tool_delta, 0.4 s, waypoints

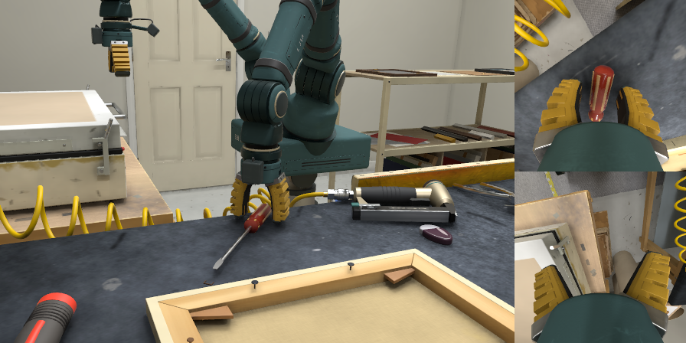R -328 96 1152, 0 100 0, 38 0 -92, 87. L 11 302 790, 0 100 1, 95 0 -30, 50. Camera 323, 1 28 96, 100 -2 0

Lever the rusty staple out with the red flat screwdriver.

R500500500 L501500438500500500524
